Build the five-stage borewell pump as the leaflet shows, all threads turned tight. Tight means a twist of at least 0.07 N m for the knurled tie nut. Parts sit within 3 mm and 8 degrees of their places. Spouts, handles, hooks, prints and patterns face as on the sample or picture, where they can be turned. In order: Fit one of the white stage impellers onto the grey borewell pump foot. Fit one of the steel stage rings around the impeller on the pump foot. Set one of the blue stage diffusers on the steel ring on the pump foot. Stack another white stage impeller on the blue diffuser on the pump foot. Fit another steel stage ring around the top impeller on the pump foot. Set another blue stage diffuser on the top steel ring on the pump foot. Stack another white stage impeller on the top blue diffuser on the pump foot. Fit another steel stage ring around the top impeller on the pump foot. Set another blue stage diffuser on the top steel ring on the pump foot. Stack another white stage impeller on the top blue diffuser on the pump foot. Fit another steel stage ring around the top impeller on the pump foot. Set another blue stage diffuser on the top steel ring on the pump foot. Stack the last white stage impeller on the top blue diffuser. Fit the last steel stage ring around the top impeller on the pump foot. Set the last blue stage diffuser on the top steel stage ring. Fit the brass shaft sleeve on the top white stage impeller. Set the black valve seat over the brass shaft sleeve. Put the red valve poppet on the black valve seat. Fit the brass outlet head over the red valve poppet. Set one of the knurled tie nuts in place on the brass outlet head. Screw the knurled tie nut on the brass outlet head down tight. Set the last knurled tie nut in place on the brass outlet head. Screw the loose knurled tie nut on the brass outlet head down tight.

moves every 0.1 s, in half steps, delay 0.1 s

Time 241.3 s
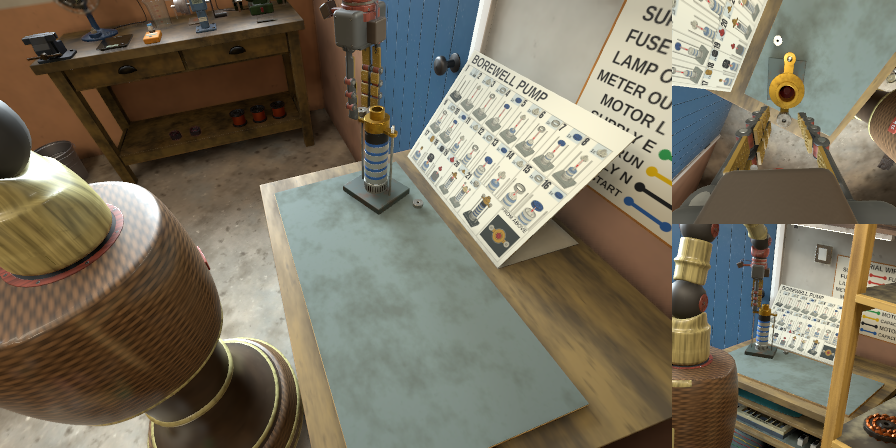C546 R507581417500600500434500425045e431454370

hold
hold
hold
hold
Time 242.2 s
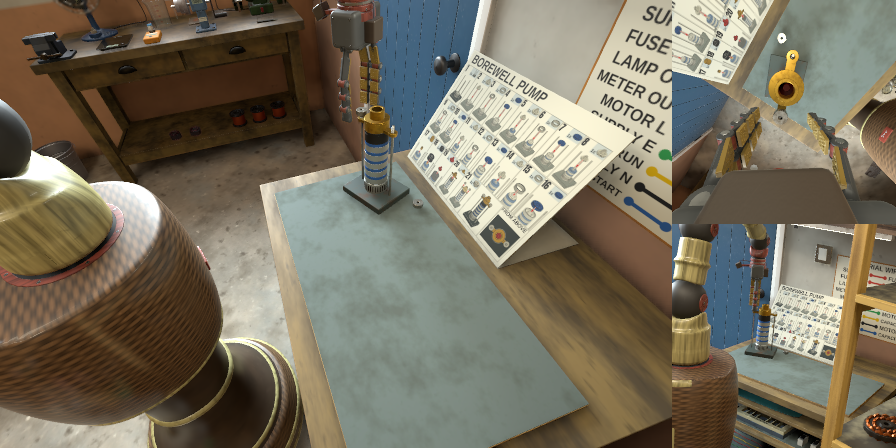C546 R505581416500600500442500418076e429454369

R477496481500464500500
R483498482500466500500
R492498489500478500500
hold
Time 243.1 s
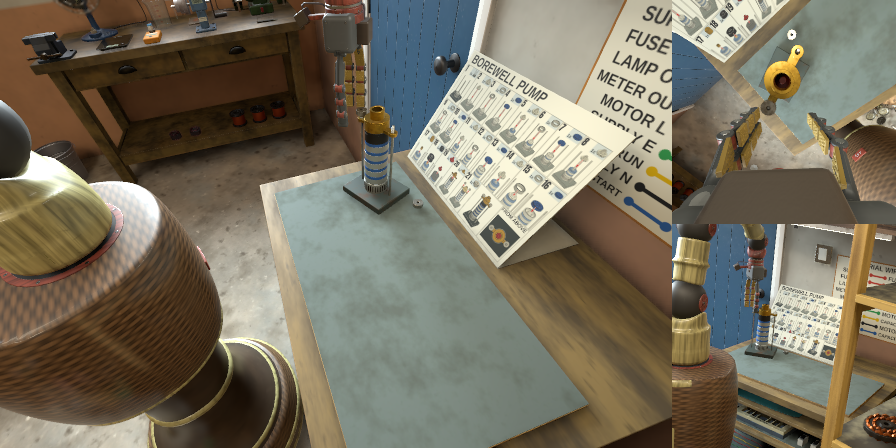C546 R500581413500600500469500405076e426451367

R498496498
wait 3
R497498490
R498498486
R510498484
R524496482
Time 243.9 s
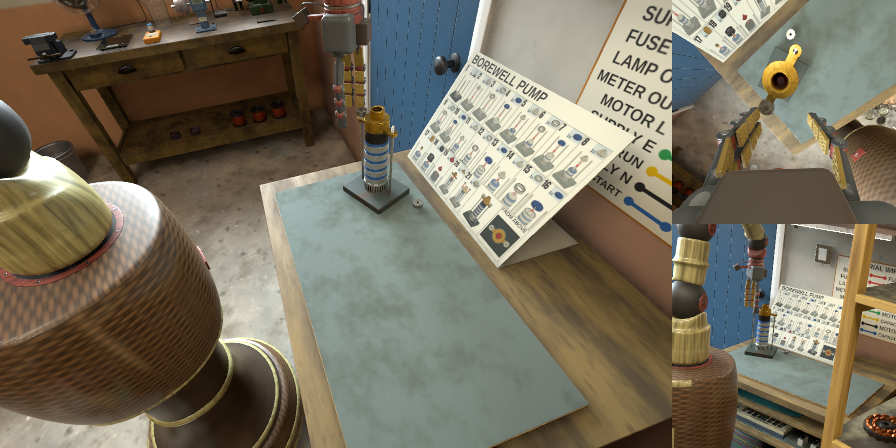C546 R499581412500600500469500405077e425451366

R533496479
R537496478
R535496479
R532496481
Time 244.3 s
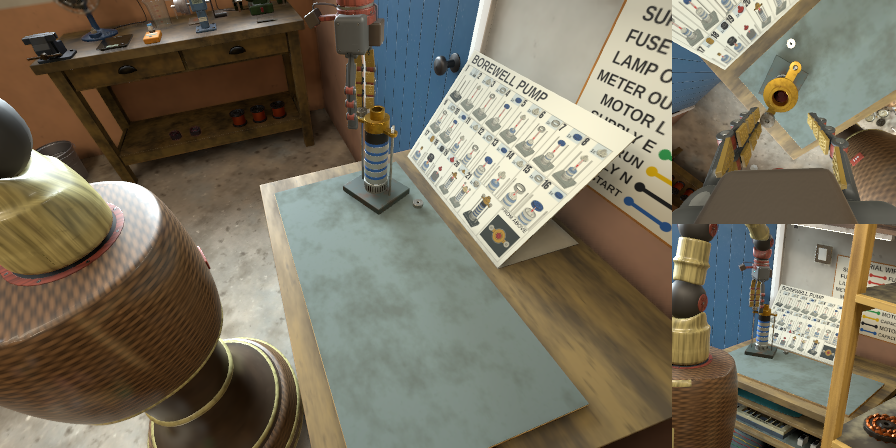C546 R506581410500600500469500405077e429452366

R521496489
R502496502
R460496516
R423496525
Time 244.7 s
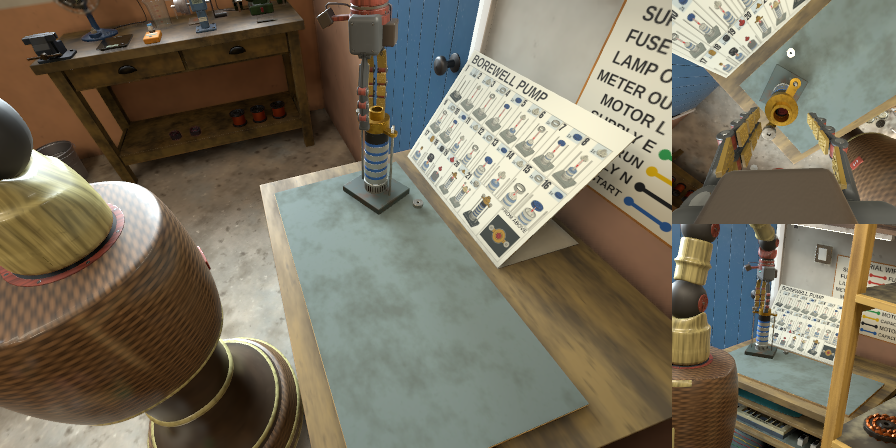C546 R510581409500600500468500405076e432454366

R436498516
R471496498
R510498486
R529498480
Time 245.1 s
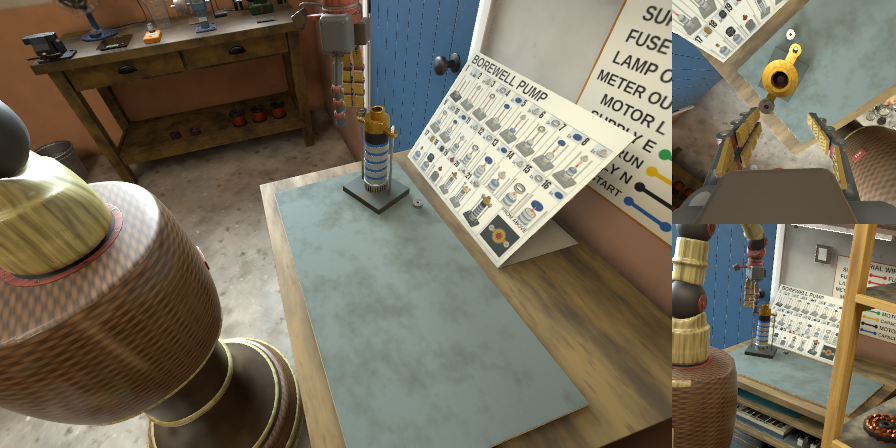C546 R499581412501600500469500405077e425451366

R537498478
R537498478
R535498479
R534498481
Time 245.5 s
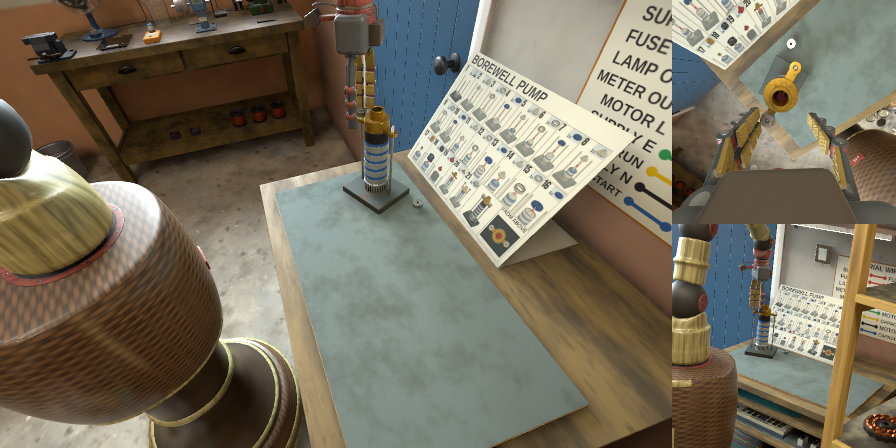C546 R506581410500600500469500405077e429452366

R523496489
R504496501
R460498516
R425498525
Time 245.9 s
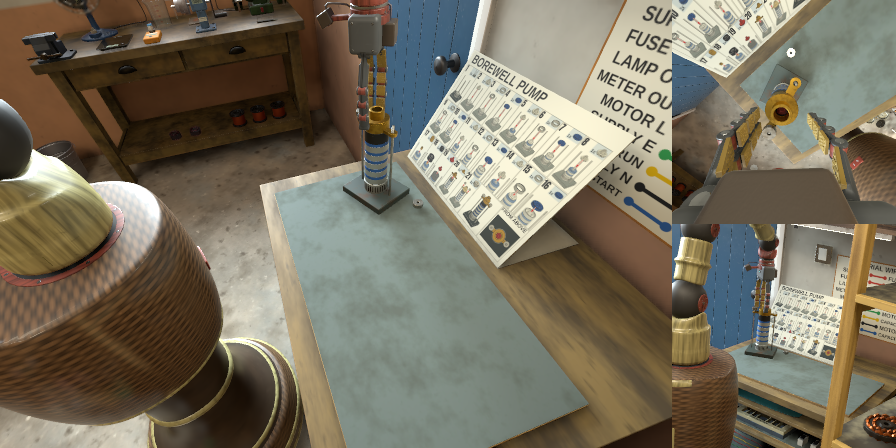C546 R510581409500600500468500405076e431454366

R435498514
R473496498
R510498486
R531498479
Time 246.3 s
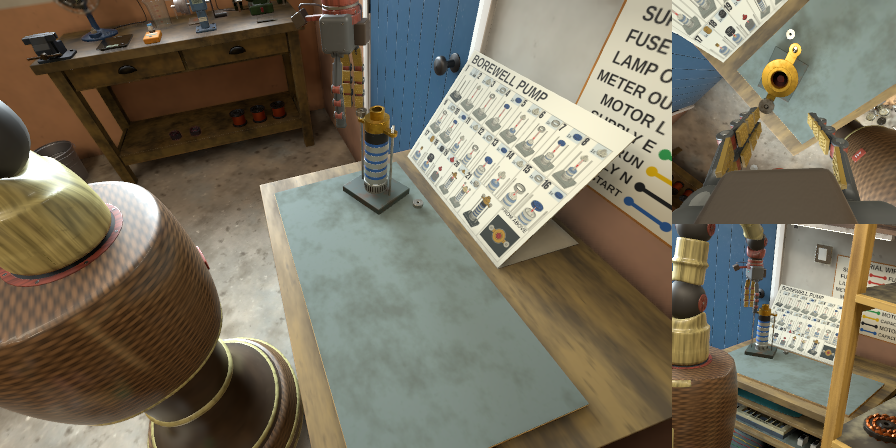C546 R499581412501600500469500405077e425451366

R537498478
R537498478
R533498479
R534496481
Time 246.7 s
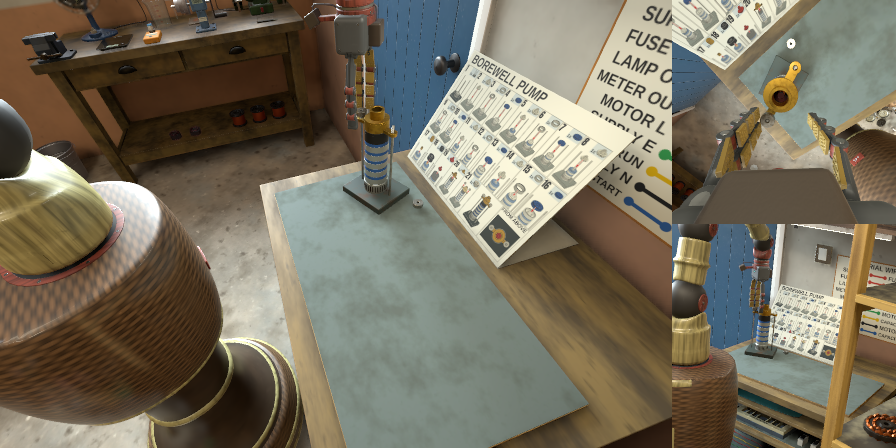C546 R505581410500600500469500405077e429452366

R525496488
R506496501
R462496516
R425498525
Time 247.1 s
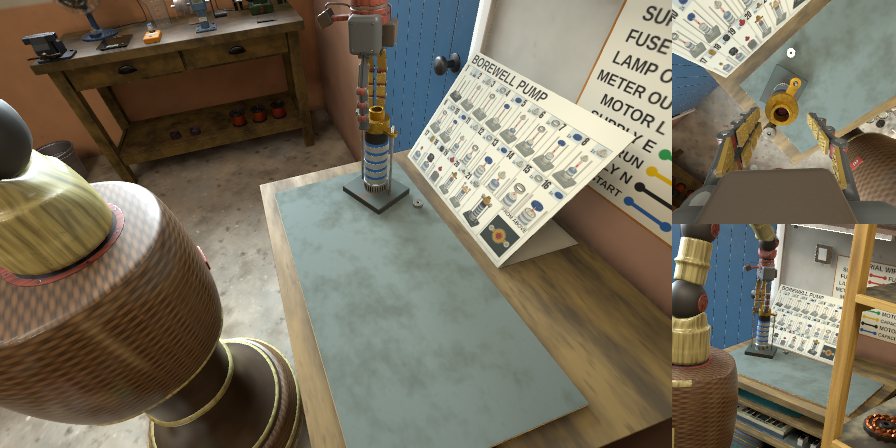C546 R510581409500600500468500405076e432454366

R435498514
R471496498
R510498486
R531498479
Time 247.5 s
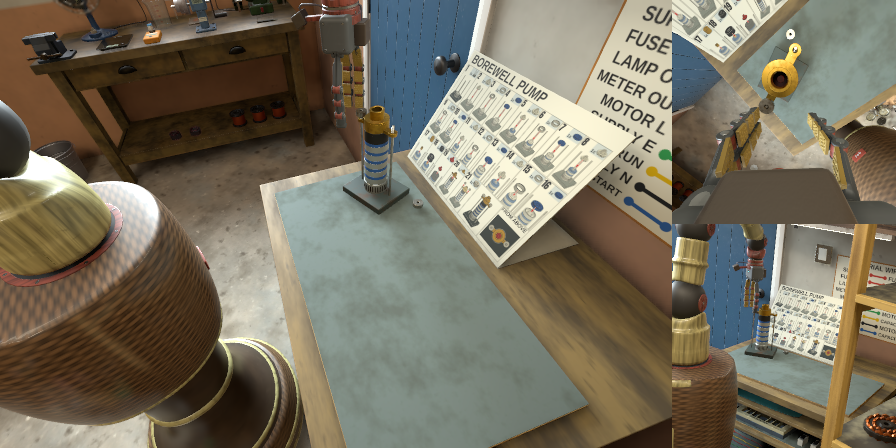C546 R499581412501600500469500405077e425451366

R539498478
R537498478
R533498479
R532496481
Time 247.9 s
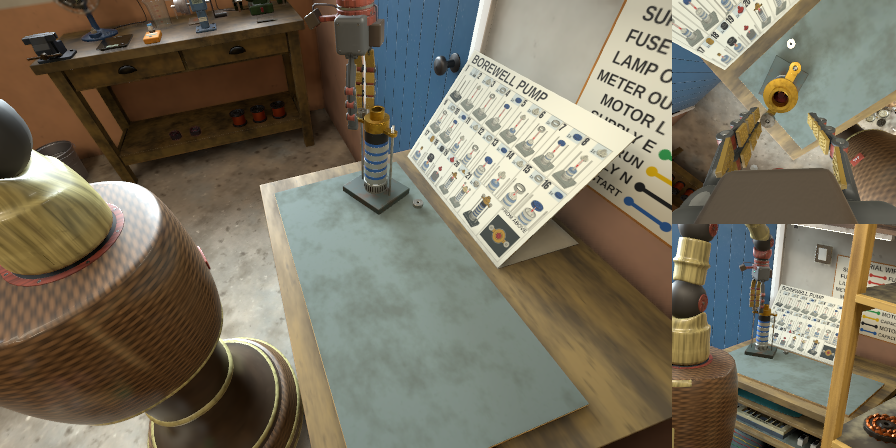C546 R506581410500600500469500405077e429452366

R523496489
R506496501
R462496516
R425498525
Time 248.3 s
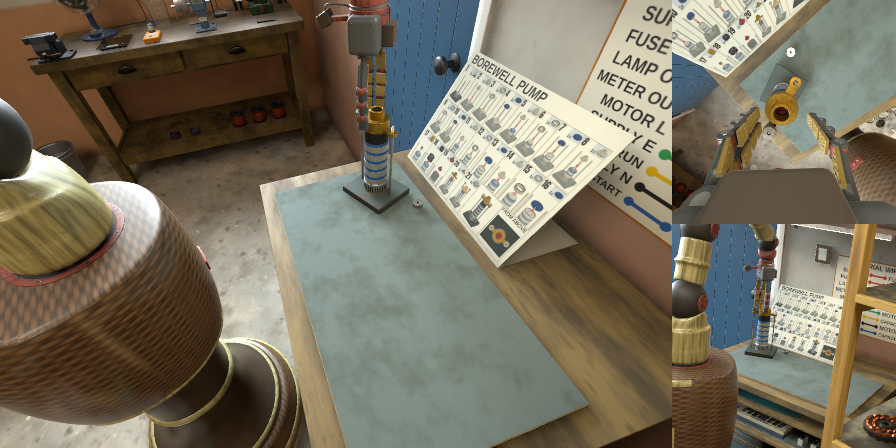C546 R510581409500600500468500405076e431454366

R435498514
R473496498
R512498486
R531498479
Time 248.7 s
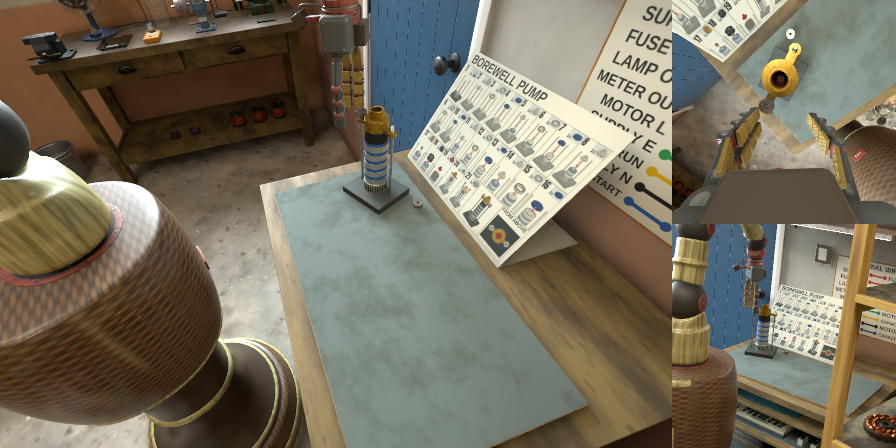C546 R499581412501600500469500405077e425451366

R539498478
R537498478
R534498481
R534496481
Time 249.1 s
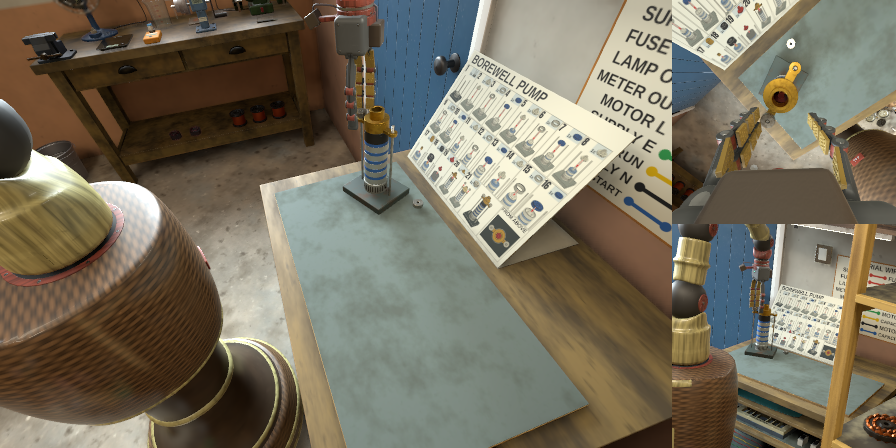C546 R505581410500600500469500405077e429452366

R525496488
R506496501
R460498516
R425498527
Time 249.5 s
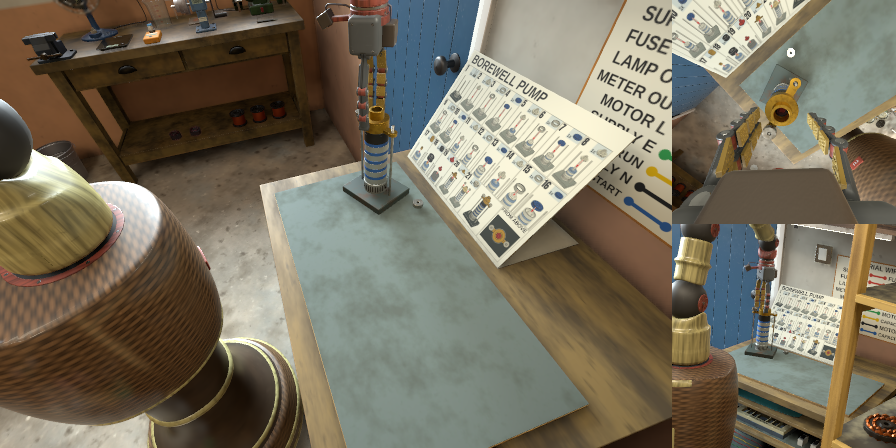C546 R510581409500600500468500405076e432454366

R438496519
R475494508
hold
R506500497
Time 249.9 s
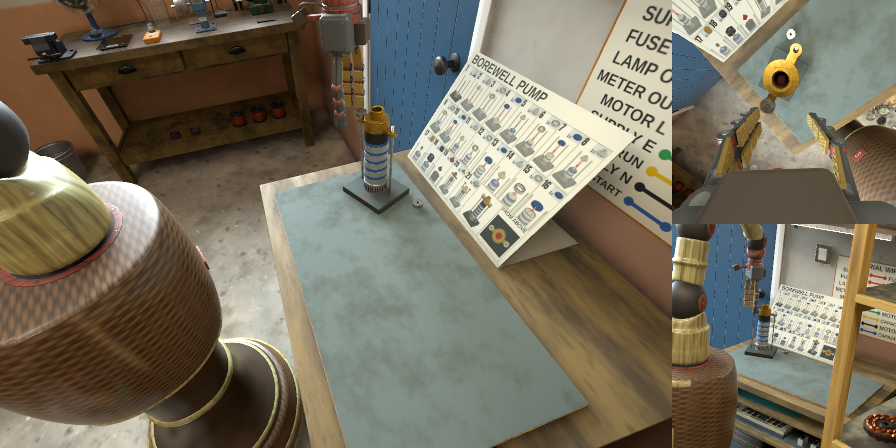C546 R499581413501600499469500405076e425451367

hold
hold
R495496491
R496498486
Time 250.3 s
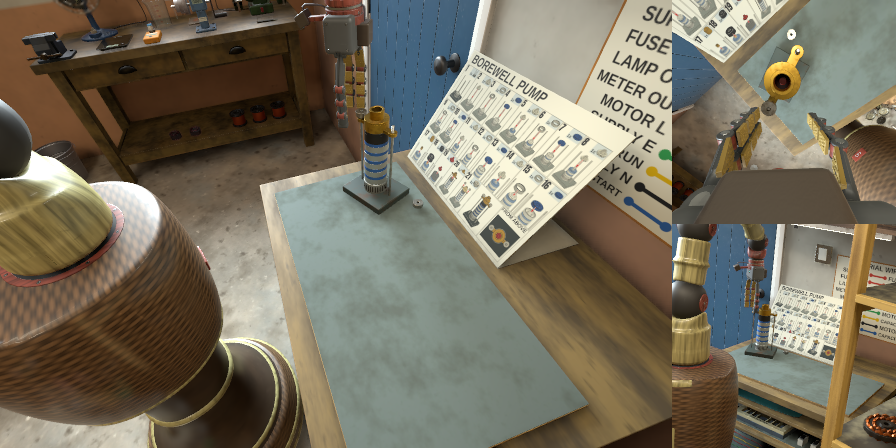C546 R500581413500600500469500405076e426451367

R510498484
R526498482
R535498479
R537496478
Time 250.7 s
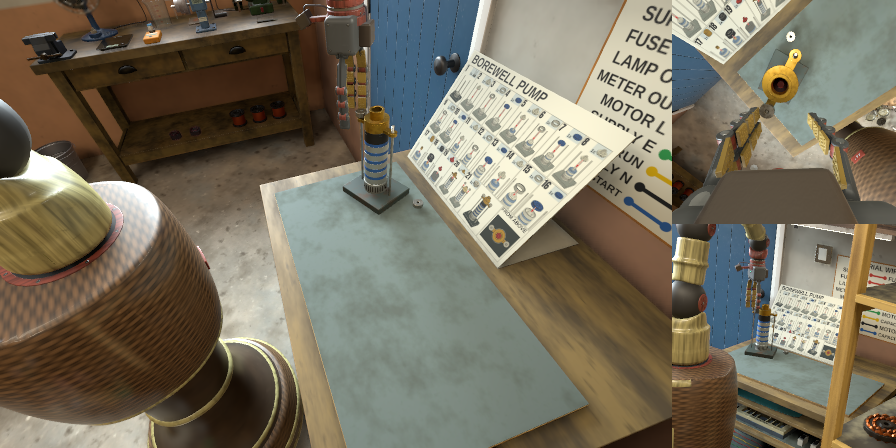C546 R501581412500600500469500405077e427452366

R534496481
R532496481
R521496491
R504496501
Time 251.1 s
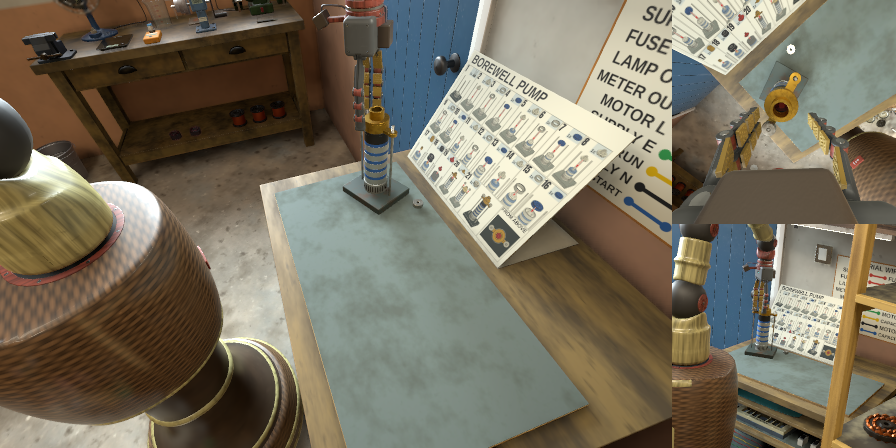C546 R508582409500600500469500405077e431454366

R460496518
R423498527
R434496516
R471496496
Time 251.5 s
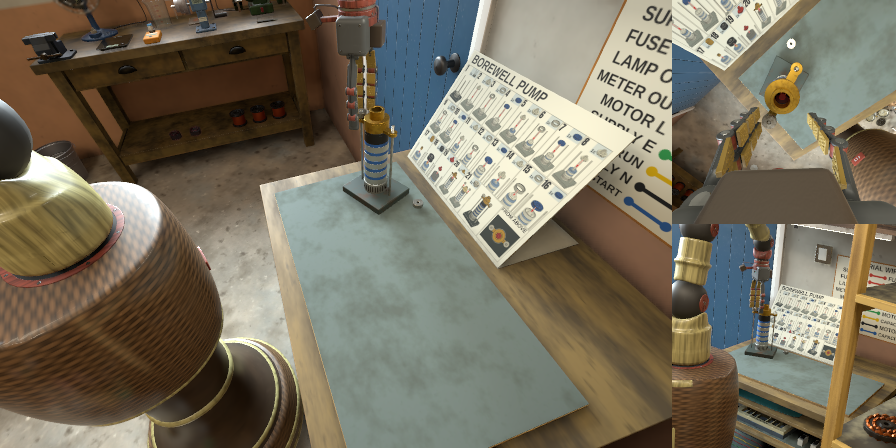C546 R505582411500600500469500405076e427452367

R512500484
R531500479
R538502480
R536502481
